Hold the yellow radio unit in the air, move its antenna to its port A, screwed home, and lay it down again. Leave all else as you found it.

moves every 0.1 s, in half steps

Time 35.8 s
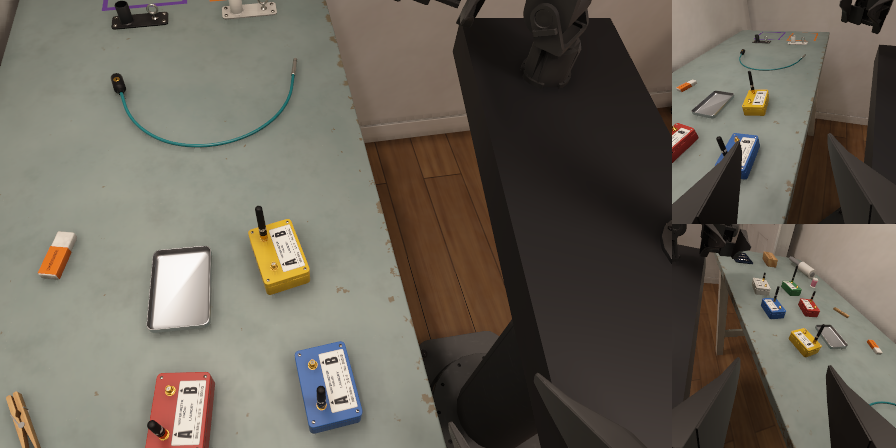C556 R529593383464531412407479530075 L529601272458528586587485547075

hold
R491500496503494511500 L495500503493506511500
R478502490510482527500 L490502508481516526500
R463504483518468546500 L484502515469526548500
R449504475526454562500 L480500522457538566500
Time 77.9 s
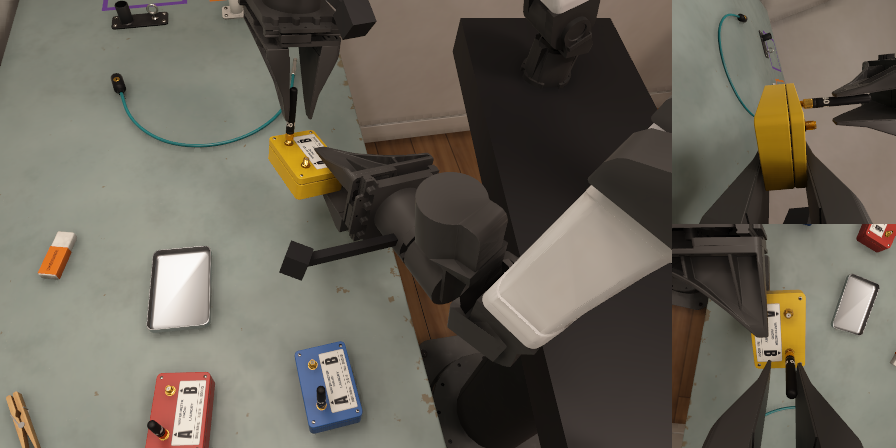C556 R491598344487595471405480477022 L495614340457518589504402521028

R484486492483586479500
hold
hold
hold
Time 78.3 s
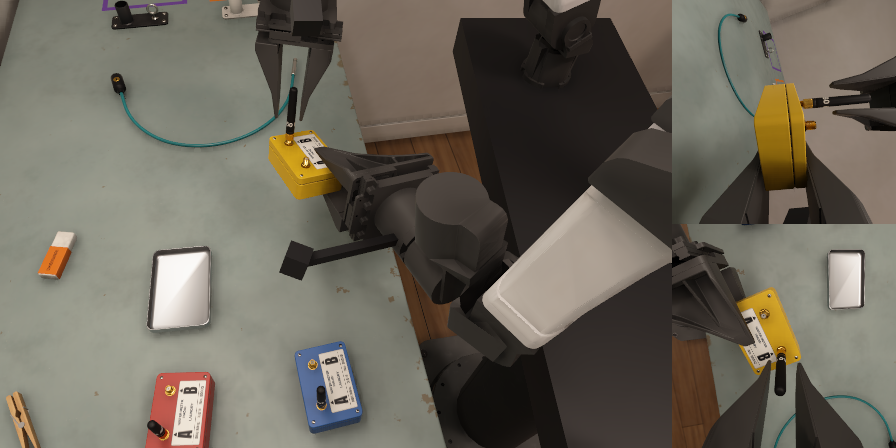C556 R489598344486595471401487505022 L495614340457518589504402521028

R500488494494510500478
hold
hold
hold
R499488498498496508500
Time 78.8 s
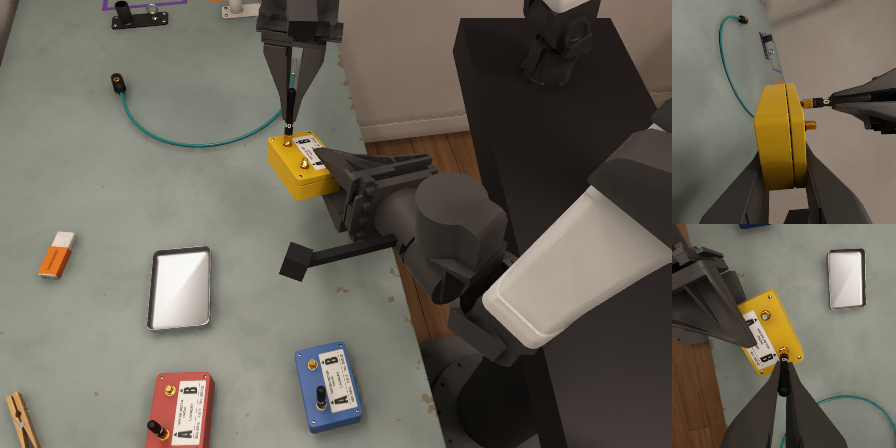C556 R490598344487595471401489507007 L494614340457518588504402521028

R500496500504456516500
R501504504514408526500
R501508504521362538500
R504510501529326548500
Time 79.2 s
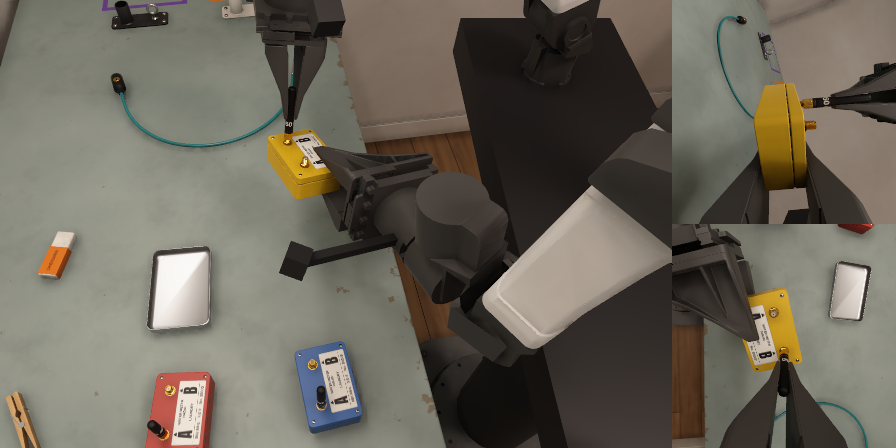C556 R489598344487595471404481480007 L494614340457517588504402521028

R504512501532306555500
R507512506531294559500
R506512508532290562500
R506512510532286562500
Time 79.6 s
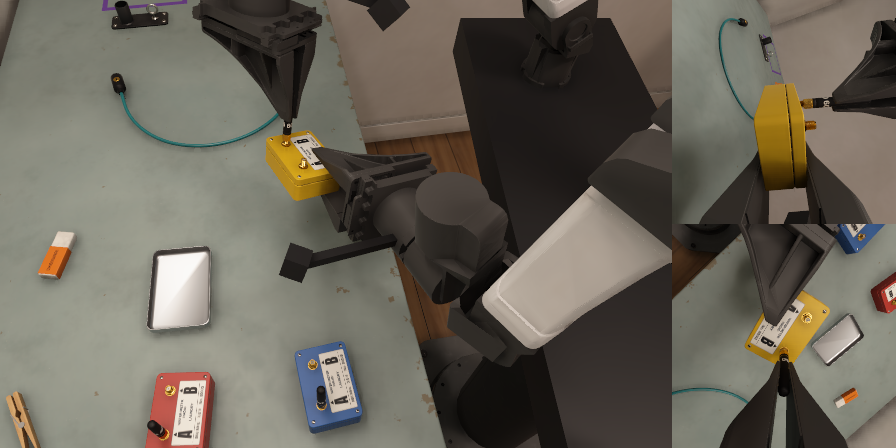C556 R490598343487595472452469418007 L494614340456517588504402521028

R506512510533286560500
R504510509533286560500
R500502508534288562500
R499494506533290566500
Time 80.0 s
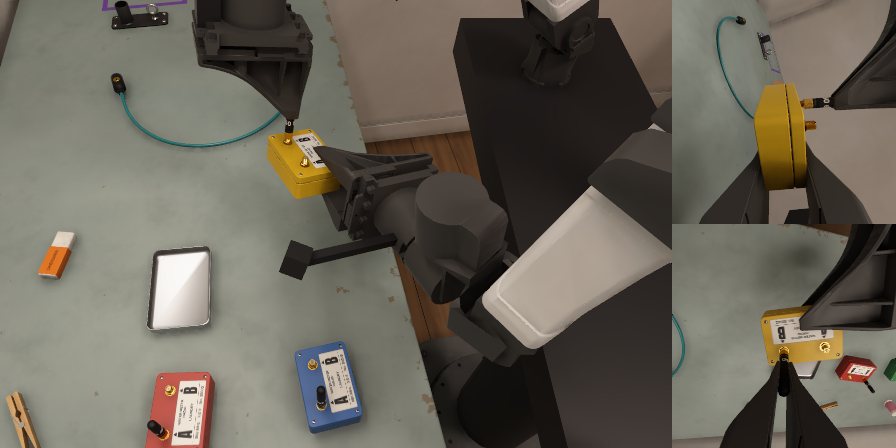C556 R490598344485595472537479410007 L494614340457517589505402521028

R495490503533292566500
R495488503533292566500
R495488503533294568500
R494486500533294566500
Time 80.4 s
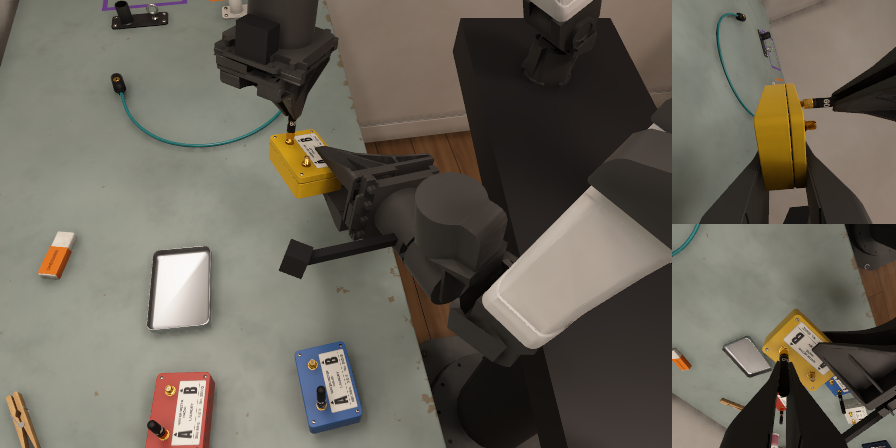C556 R491598344485595472594505466007 L495614340458517589505402521028

R494486499533294566500
R492486498534296564500
R490486500532310562500
R487486501530330555500
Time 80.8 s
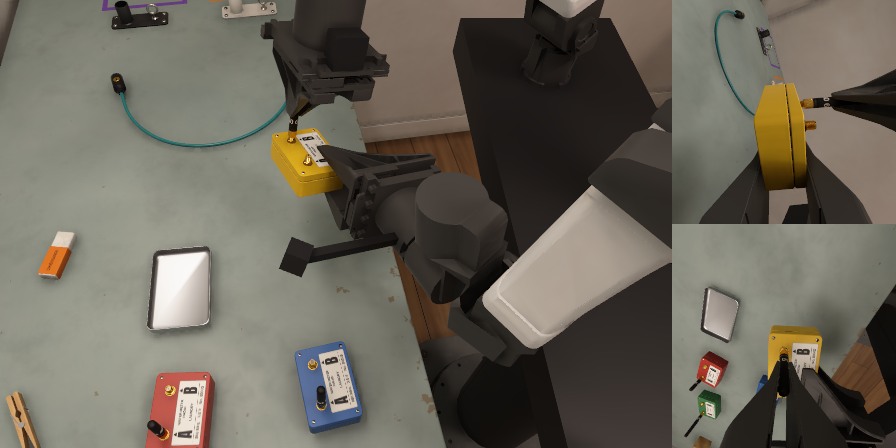C556 R491598345485595472586527544007 L495614341459517589505402521028

R488486499524366545500
R488488497517402533515
R491488496
R492488498504460517500
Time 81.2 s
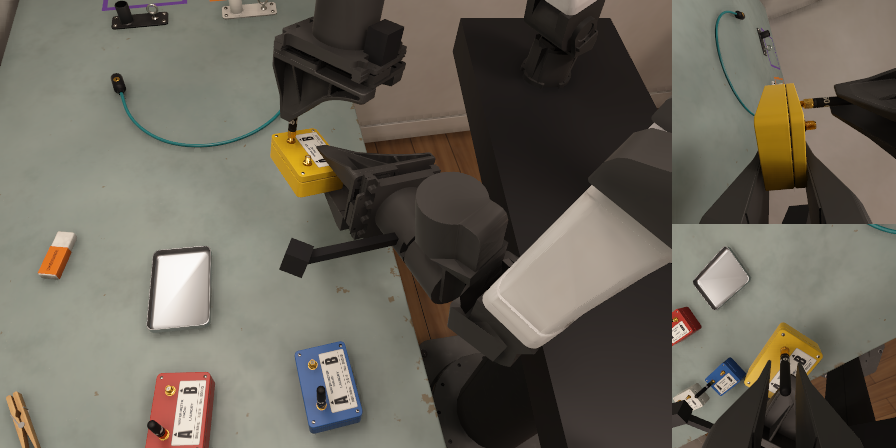C556 R490598344485595473554531578022 L495614340458517589505402521028

hold
R496490501500492506500
R498498501498528493500
R500508500493566478500
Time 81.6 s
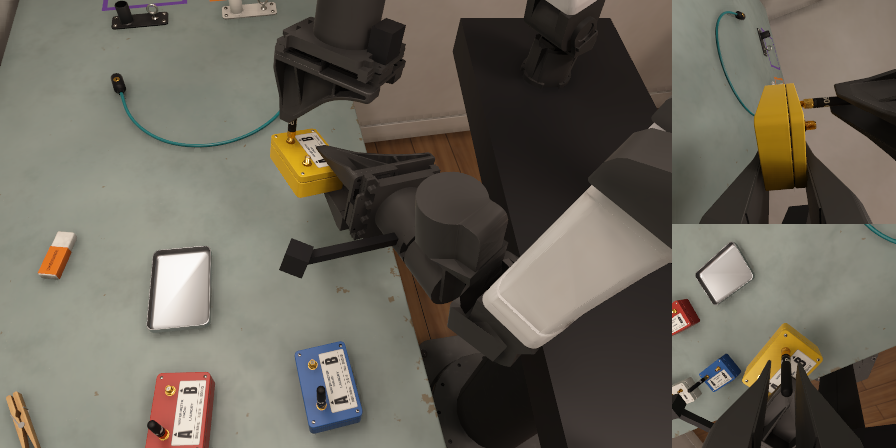C556 R490598344485595473550531580022 L495614340458517589504402521028

R500510500486612464500
R498512500480650450500
R504514499474676440500
R514514501471694435500
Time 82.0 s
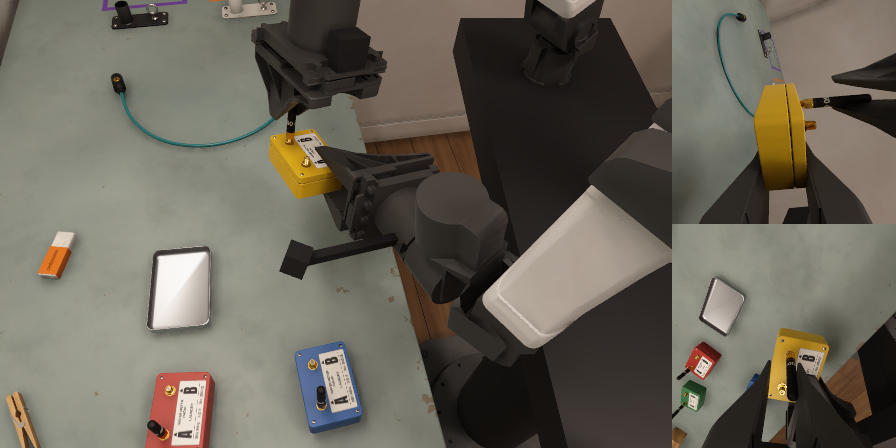C556 R488598344485595473582527550022 L495614340458517589504402521028

R517510498469702433500
R517506498469708433500
R517504498469710433500
R515502498469710433500
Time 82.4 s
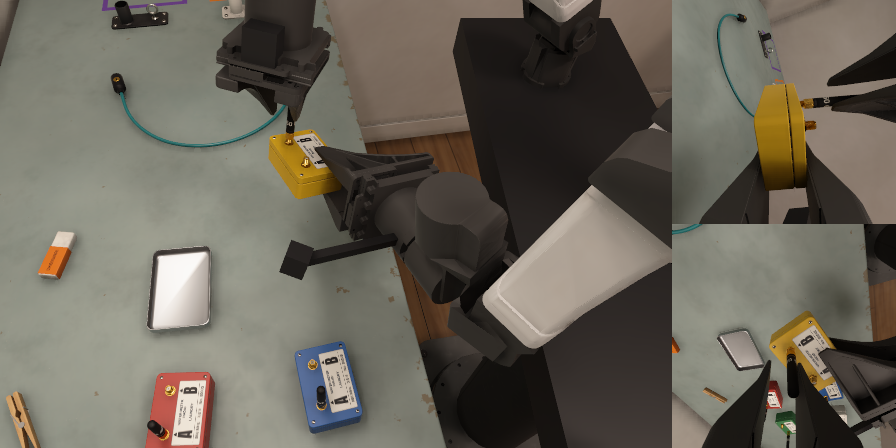C556 R488599345486595472593503463022 L495614340457517589504402521028

R514498493467710434500
R511492490465708436500
R505486487462708437500
R502482484462708437500
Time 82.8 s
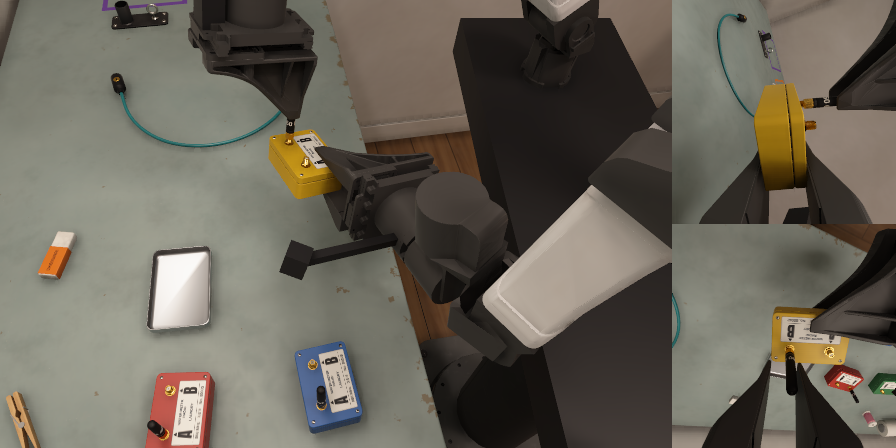C556 R489598346485595471533477408022 L495614340457517589504402521028

R501484486462708437500
R501480486462708437500
R496472484461708441500
R491470485463704443500
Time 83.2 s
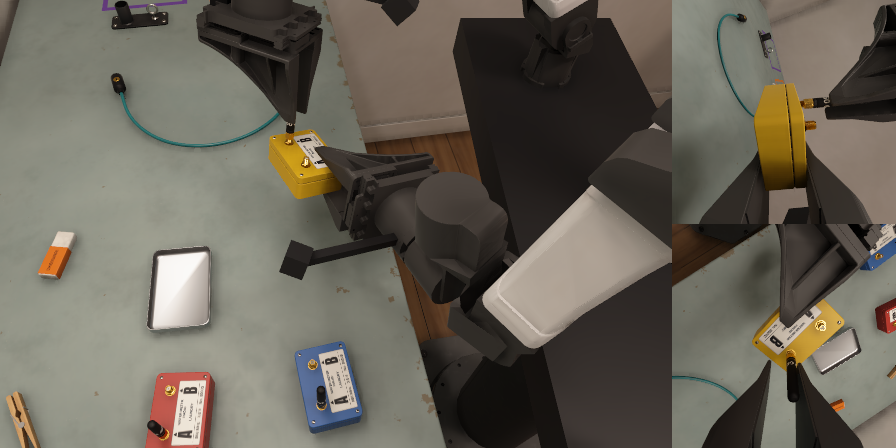C556 R491599346487595472449469420022 L495614340457517589504402521028

R487472484464694446500
R488478483467676451500
R485482484471648458500
R484484488477620468500
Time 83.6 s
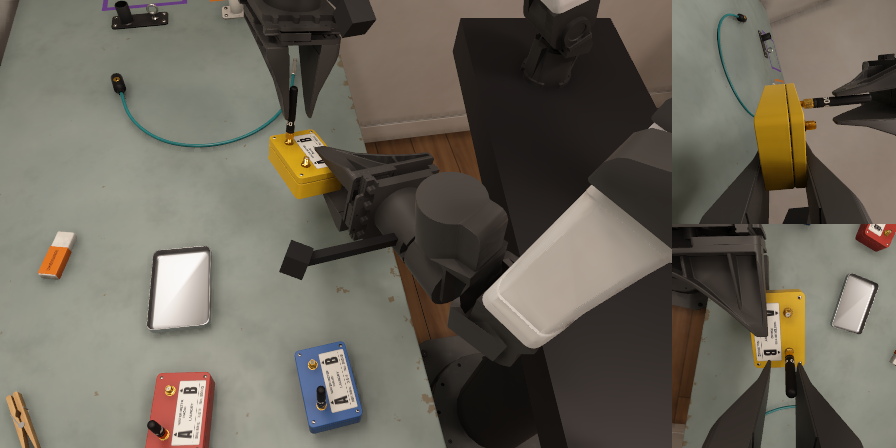C556 R491598345487595471407478470022 L495614340457517589504402521028

R484486492483586479500
hold
hold
R496488493
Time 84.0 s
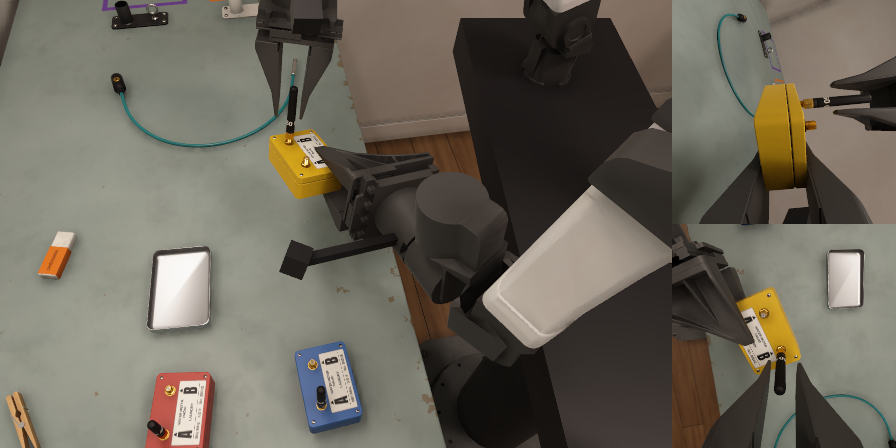C556 R489598344486595471401487505022 L495614340457517589504402521028

R500488494494510500478
hold
hold
hold
R499488498498494508500
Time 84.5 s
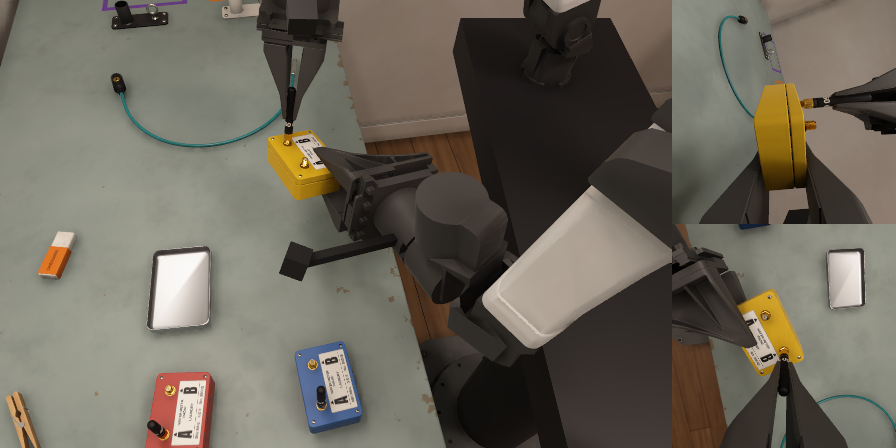C556 R490598344487595471401489507007 L494614340457517589504402521028

R500496500506454516500
R501504504514408526500
R503508503523360539500
R503510503529326548500
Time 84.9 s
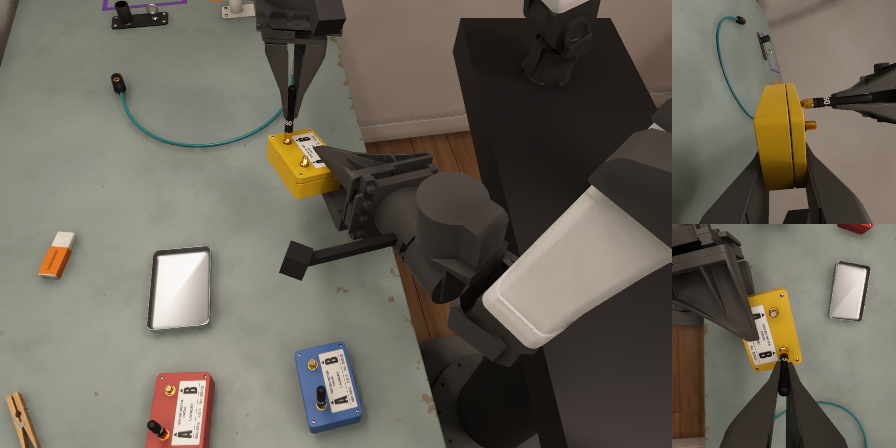C556 R489597344487595471404481480007 L494614340457517589504402521028

R503512503532306553500
R507512506533296558500
R506512508533290560500
R506512508532286562500
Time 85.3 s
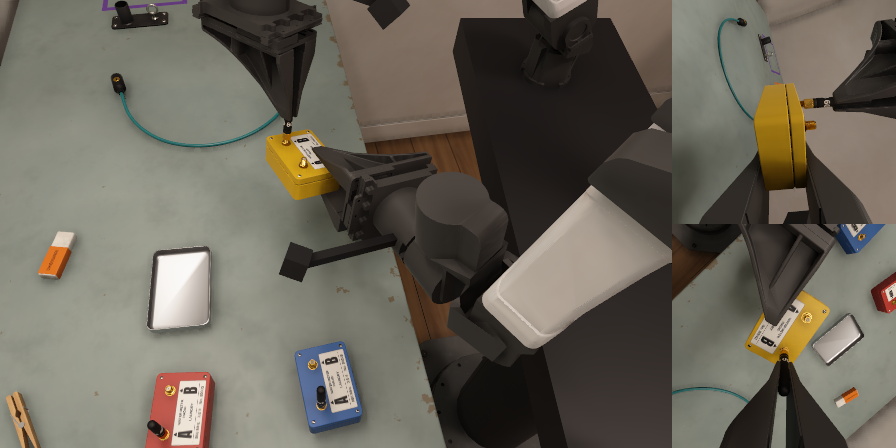C556 R490598343487595472452470418007 L494614340456517588504402520028

R506512510533286560500
R504510509533286560500
R502502509534288564500
R499492506533290566500
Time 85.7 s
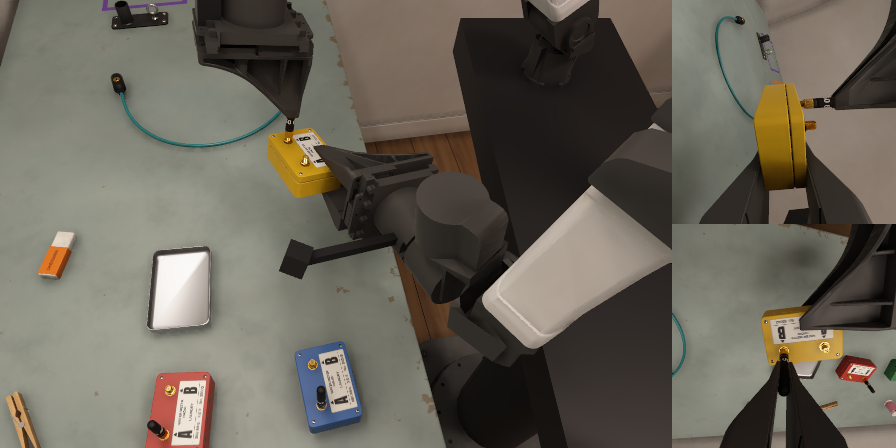C556 R490598344485595473527477406007 L494614340457517589505402521028

R497490503533292566500
R495488503533292566500
R496486501533292566500
R494486500533294566500
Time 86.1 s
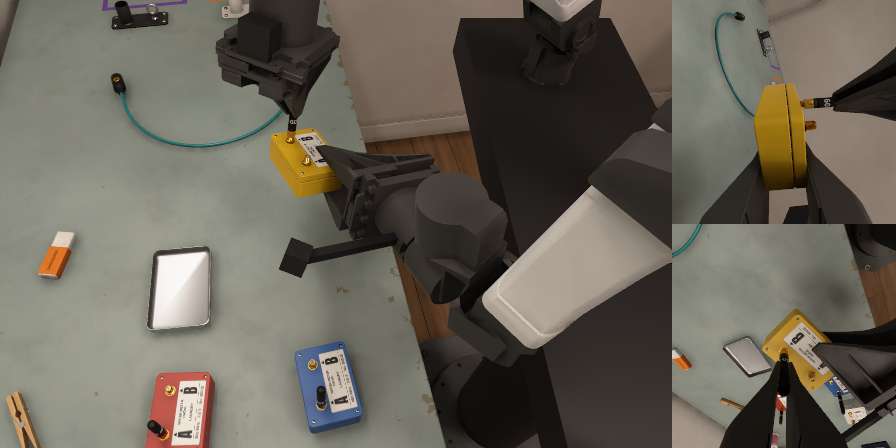C556 R491598344485595473594506467007 L495614340458517589505402521028

R492486498534294564500
R492486498534298564500
R490486500533312560500
R487486501530332555500
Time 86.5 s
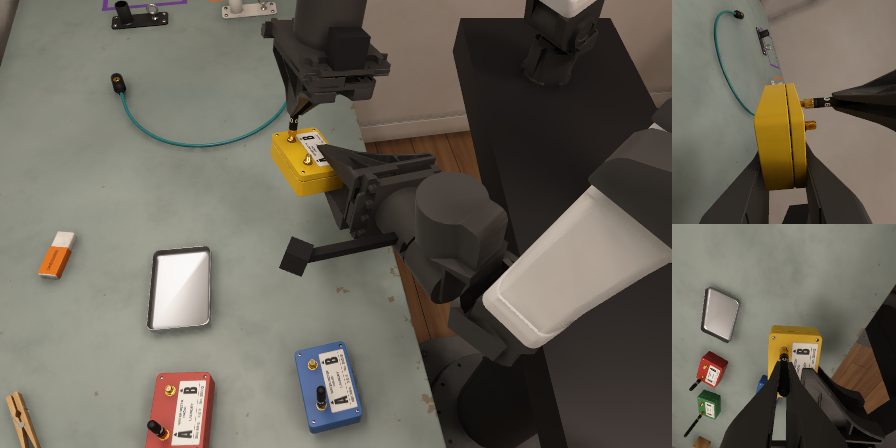C556 R491598345484595472585527544007 L495614341459517589505402521028

R488486499524366543500
R490486498517402533515
R491486496511434523500
hold
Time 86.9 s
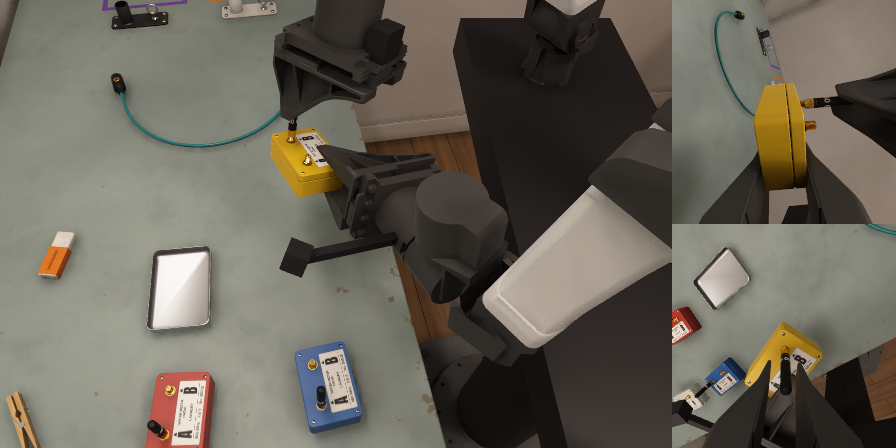C556 R491598344485595473554531578022 L495614340458517589505402521028

hold
R496492501499494506500
R500502502496528493500
R503512503493568478500
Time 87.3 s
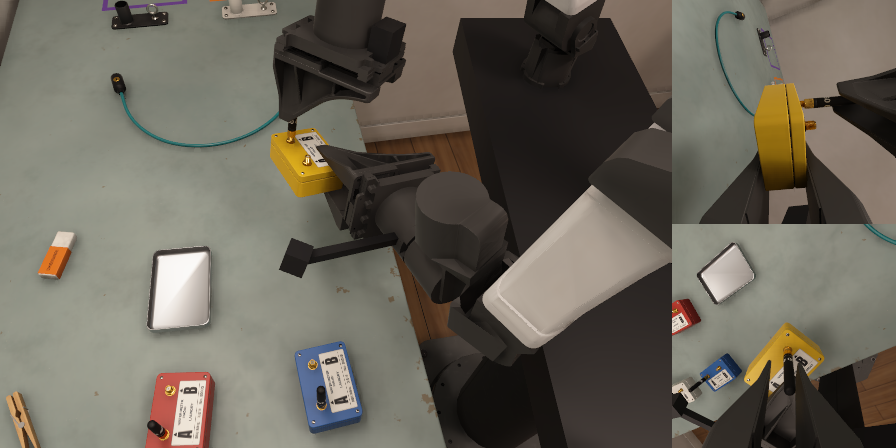C556 R490598344485595473550531581022 L495614340458517589505402521028

R503514503486612464500
R500512500479650452500
R500512498473678442500
R511512499470694437500
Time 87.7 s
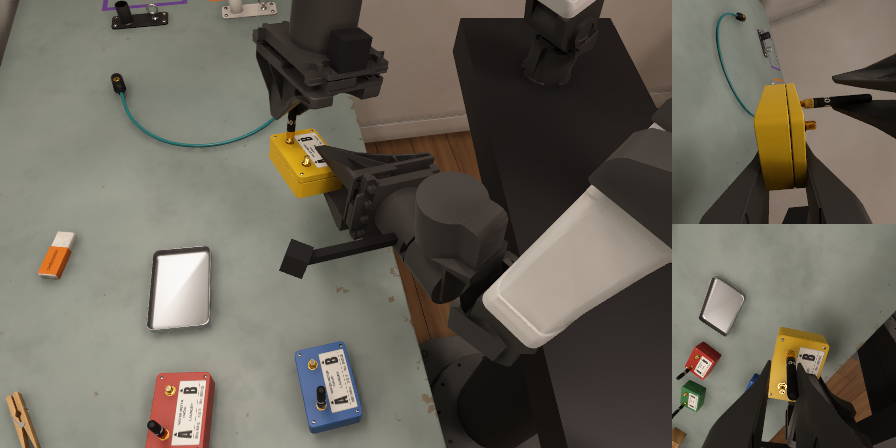C556 R489598344485595473587525542022 L495614340458517589504402521028

R516508500469702435500
R517506498469708433500
R517504498469710433500
R515504498469710433500
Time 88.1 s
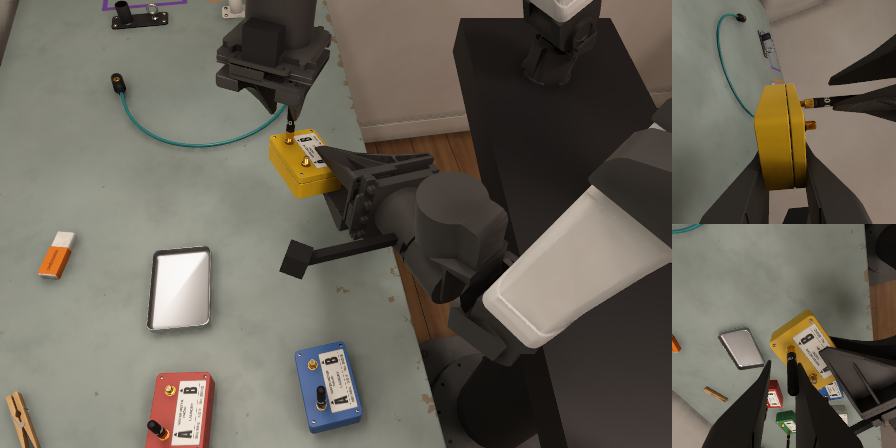C556 R488598345486595472593503463022 L495614340457517589504402521028

R514500495467710434500
R511494490465708436500
R507486487462708437500
R502480484462708439500
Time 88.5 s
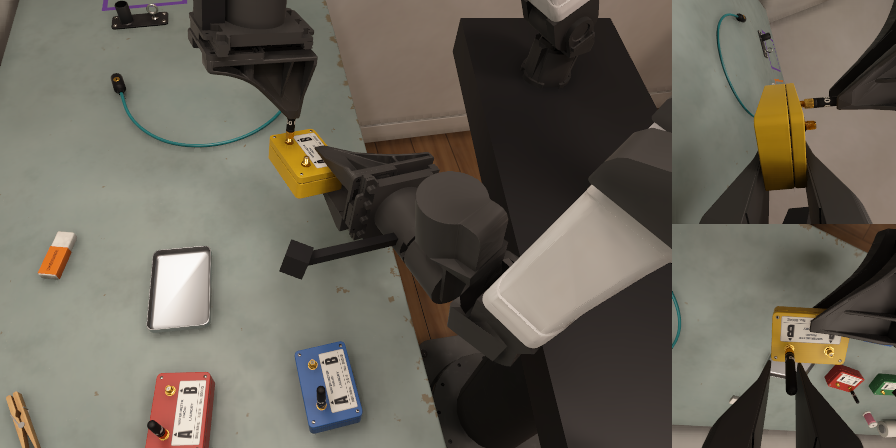C556 R489598346485595472533478408022 L495614340457517589504402521028

R502482484460708438500
R501480486462708439500
R498472485461708441500
R489468485463706443500
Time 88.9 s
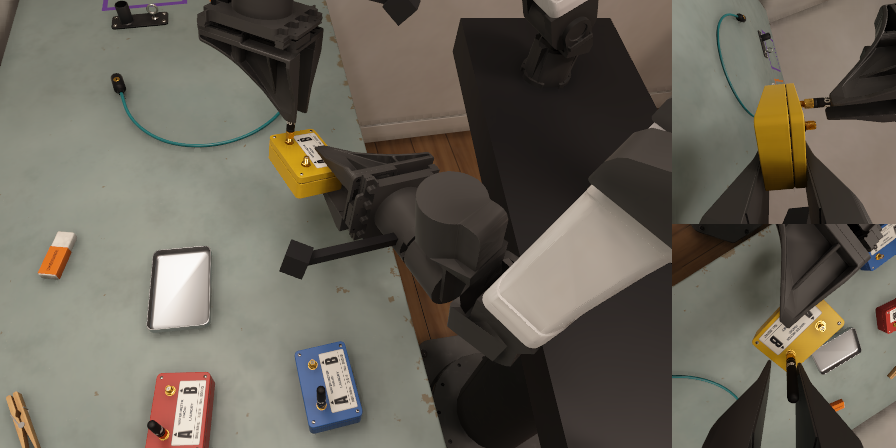C556 R491599346487595472449470419022 L495614340457517589504402521028

R488472483464694446500
R486478482467676451500
R485484484471648460500
R484486488475620469500
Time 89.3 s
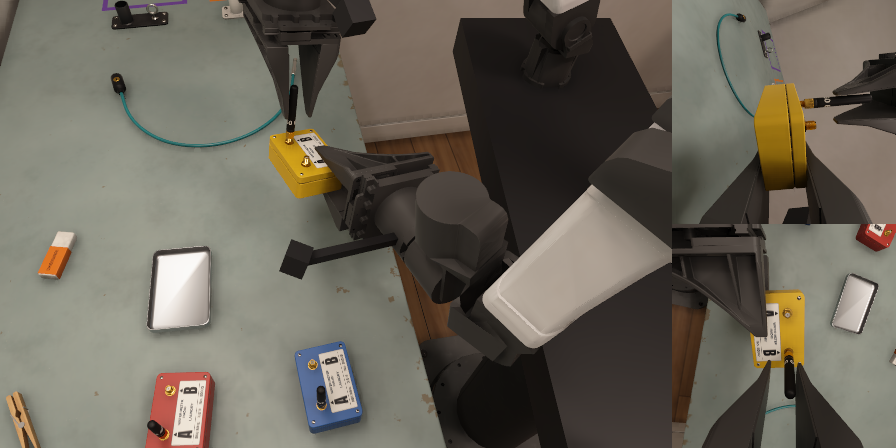C556 R491598344487595472405480477022 L495614340457517589504402521028

R484486490481586479500
hold
hold
hold
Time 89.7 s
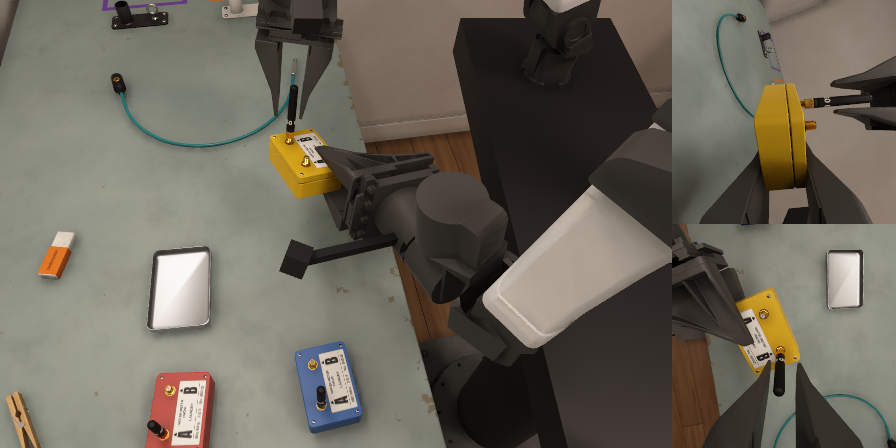C556 R489597344486595471401487505022 L495614340457517589504402521028

R500488494494510500478
hold
hold
hold
R499488498498496508500
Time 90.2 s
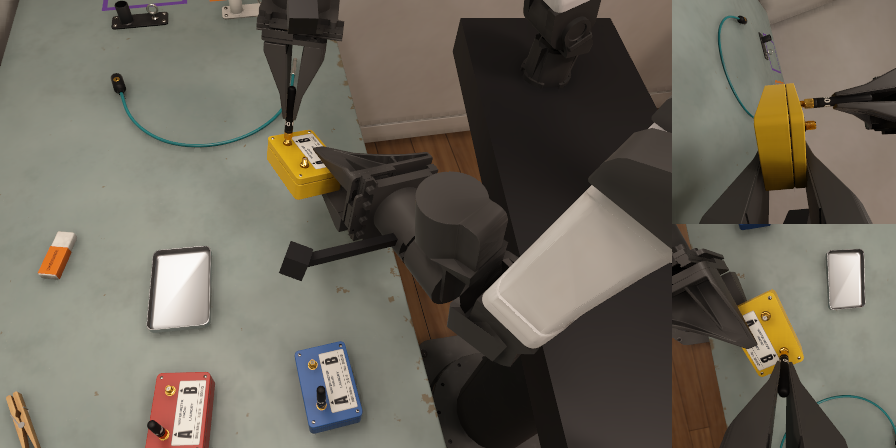C556 R490597344487595471401489507007 L494614340457517589504402521028

R500498500506456516500
R501506504514408526500
R503510505523362539500
R503512503529326548500
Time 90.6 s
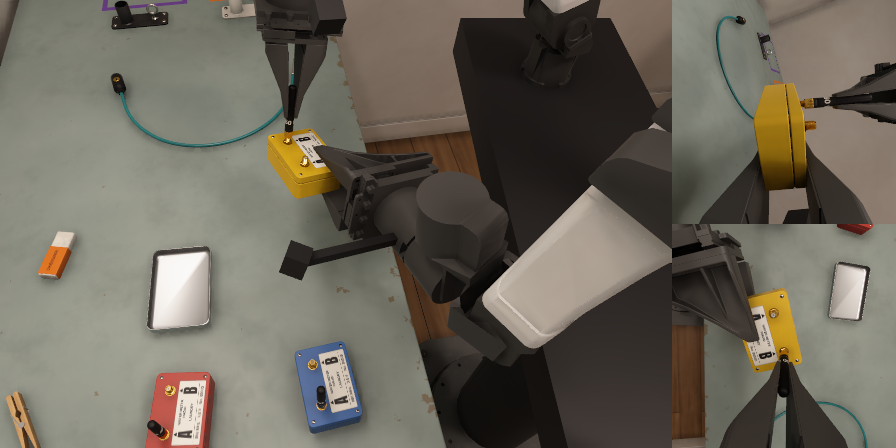C556 R490597344487595471404481480007 L494614340457517589504402521028

R505514503532306553500
R507514506533294558500
R506512508533288560500
R504512509534286562500
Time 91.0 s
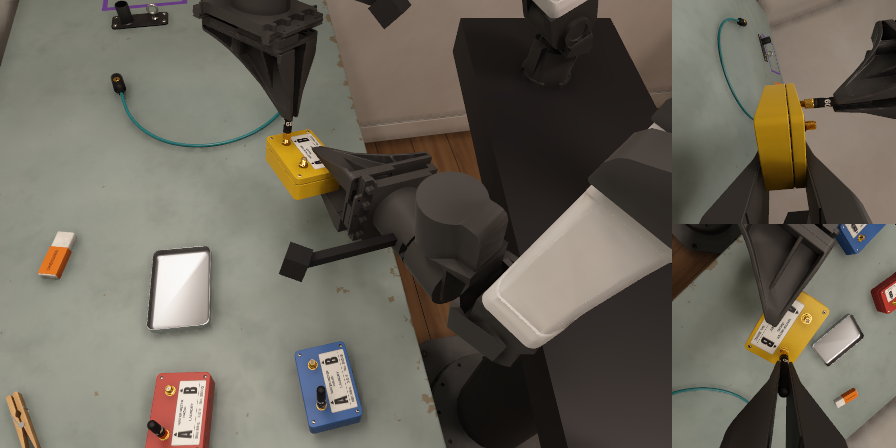C556 R490598343487595472453470417007 L494614340456517588504402521028

R504512509533286560500
R502510509533288560500
R500502508534288564500
R497492505533290568500
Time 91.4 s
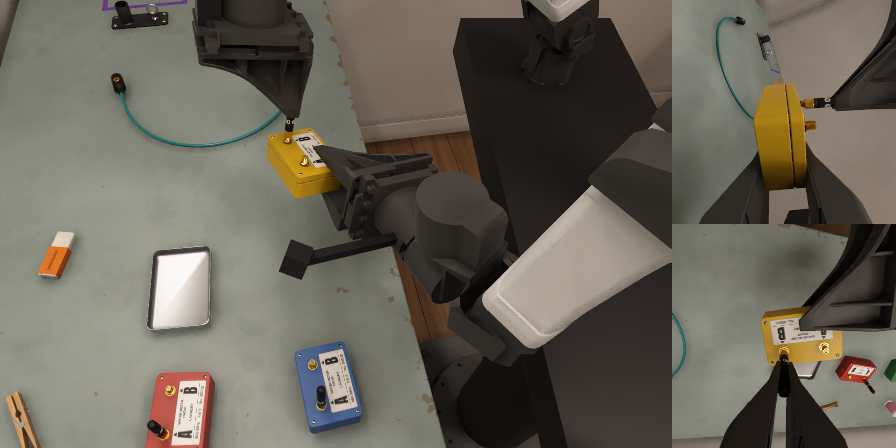C556 R491598344486595473537480409007 L494614340457517589505402521028

R495490503533290568500
R494488500533292568500
R494486500533292566500
R492486498533294566500
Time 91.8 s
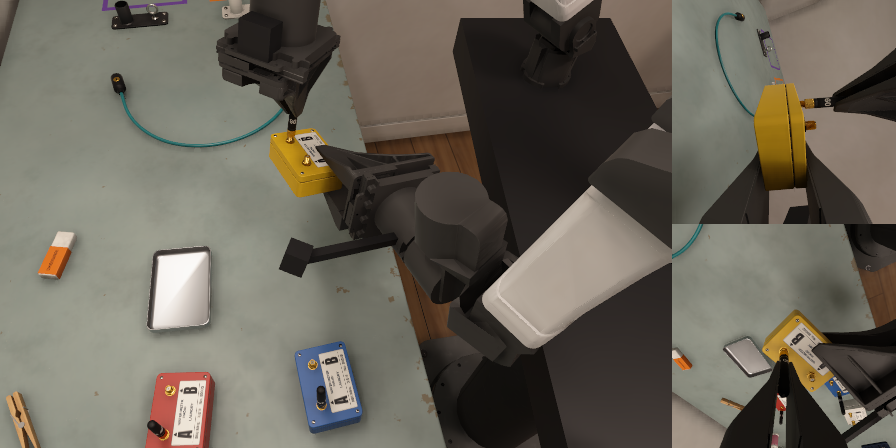C556 R491598344484595473594506466007 L495614340458517589505402521028

R491486496534294564500
R491486496534296564500
R490486498533310560500
R490486500530330555500
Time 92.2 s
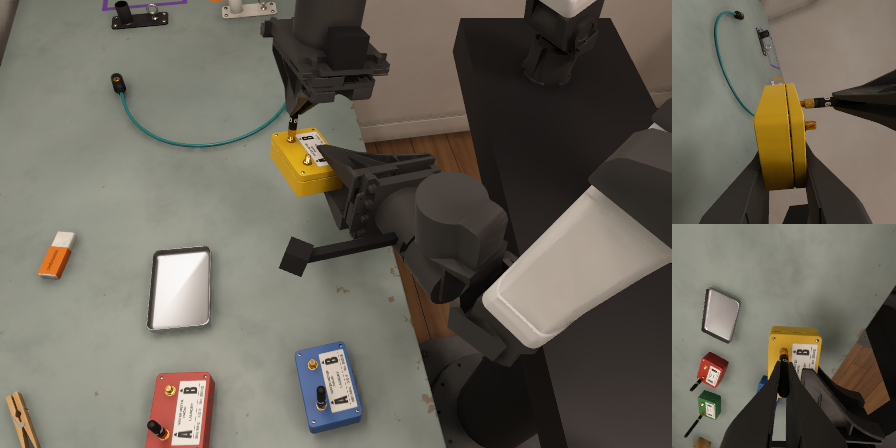C556 R491598345484595472585527544007 L495614341459517589505402521028

R490486500524366543500
R490486498517402533515
hold
hold
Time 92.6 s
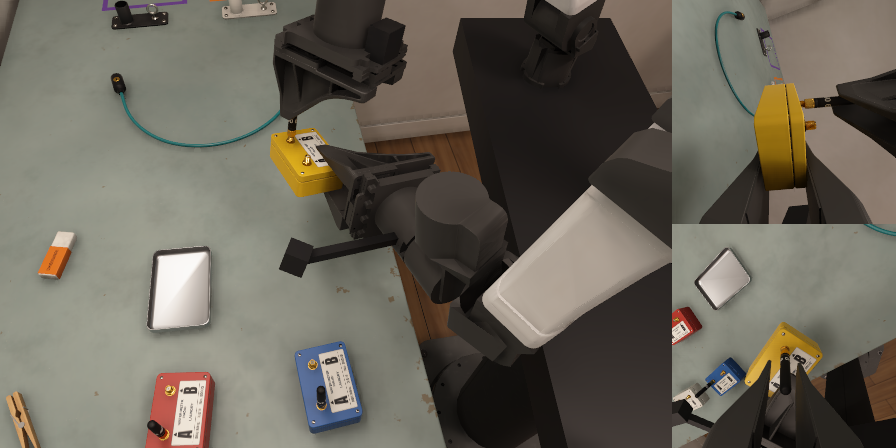C556 R490597345484595473554531578022 L495614340458517589505402521028

hold
R496492501500494506500
R500502500498528493500
R504510501493566478500
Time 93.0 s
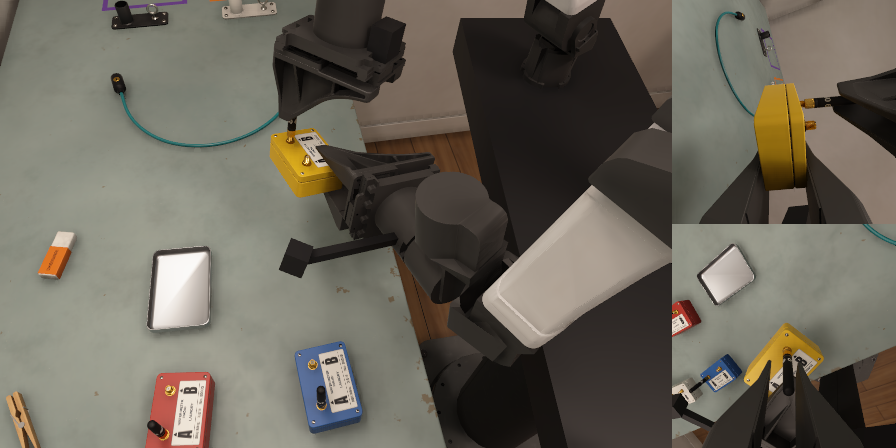C556 R490597344484595473551531580022 L495614340458517589505402521028

R504514501486612464500
R500512502479650452500
R502512499473676442500
R511512499470692437500
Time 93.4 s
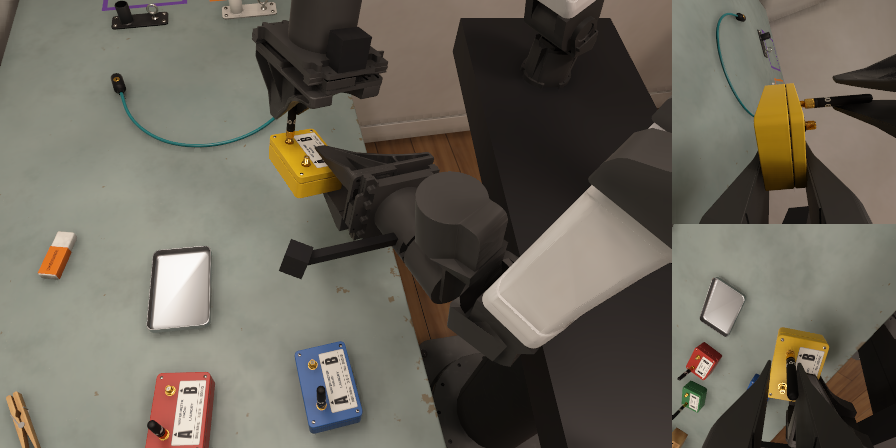C556 R489598344485595473587525542022 L495614340458517589504402521028

R515508500469702435500
R517504498467706434500
R517504498469710433500
R516502496469710433500
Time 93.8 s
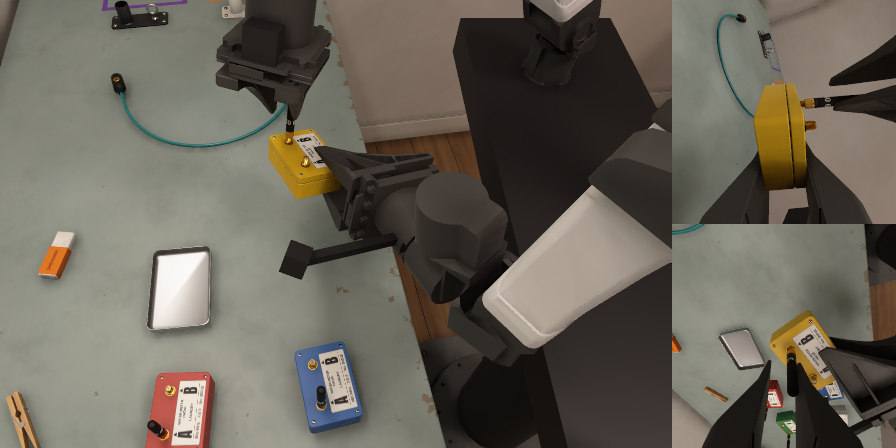C556 R488598345485595472593503463022 L495614340457517589504402521028

R514498493467710434500
R511494490465708436500
R507488487462708437500
R503482486462708439500
